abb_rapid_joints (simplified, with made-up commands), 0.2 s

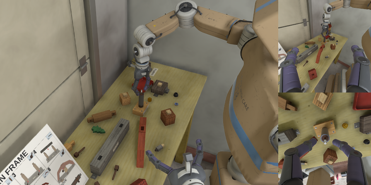R joints 95 38 -117 76 -68 10 -105, 442 -368 136, -1 0 -100, -60 -80 1, 38, tips 0 -28 146, 0 27 146. L joints 1 63 12 135 -48 26 169, 312 179 388, 25 -94 -22, -95 -28 12, 126, tips 0 75 146, 0 -74 147. Torso joints 591. Base. Camera 385 702 1035, 5 -76 -65, -100 -9 3
T_ROB_R: MoveAbsJ [95.3,38.5,-117.2,75.8,-67.7,9.9,-104.7], v10, fine, tool0;
T_ROB_R: g_MoveTo 38.3;
T_ROB_R: Set_thumb [0.0,-27.7,145.9];
T_ROB_R: Set_index [0.0,27.1,146.3];
T_ROB_L: MoveAbsJ [1.3,63.2,11.8,135.3,-47.6,26.2,168.8], v10, fine, tool0;
T_ROB_L: g_MoveTo 126.1;
T_ROB_L: Set_thumb [0.0,74.6,146.0];
T_ROB_L: Set_index [0.0,-74.1,146.5];
Set_torso [591.1];
Set_base [0.0,0.0,0.0];

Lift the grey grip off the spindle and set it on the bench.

T_ROB_R: MoveAbsJ [90.3,37.4,-117.8,72.6,-63.2,8.0,-105.7], v200, fine, tool0;
T_ROB_R: g_MoveTo 38.7;
T_ROB_R: Set_thumb [0.0,-28.2,145.8];
T_ROB_R: Set_index [0.0,27.7,146.2];
T_ROB_L: MoveAbsJ [1.4,63.2,11.7,135.2,-47.6,26.3,168.8], v10, fine, tool0;
